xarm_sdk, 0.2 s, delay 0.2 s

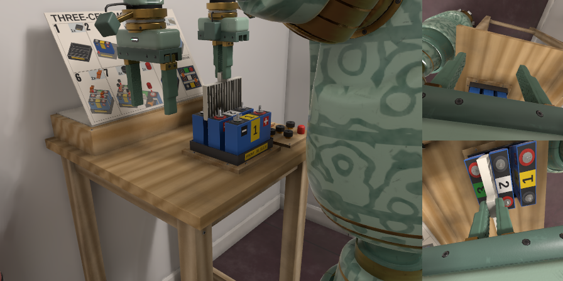R 406 5 192, 0 0 -100, -100 0 0, 11. L 355 255 184, -1 0 -100, 100 0 -1, 80. Base. Camera -107 615 336, 63 -69 -36, -74 -67 -2
right.set_servo_cartesian([406.5, 5.4, 192.0, -179.8, -0.2, -89.9])
right.set_gripper_position(88)
left.set_servo_cartesian([354.7, 255.0, 183.5, -179.5, 0.0, 89.8])
left.set_gripper_position(617)
base.move(0.0, 0.0, 0.0)

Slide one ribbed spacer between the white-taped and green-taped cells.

right.set_servo_cartesian([406.6, 5.6, 178.8, -179.8, -0.2, -89.9])
right.set_gripper_position(1)
left.set_servo_cartesian([354.6, 255.0, 183.5, -179.5, -0.1, 89.8])
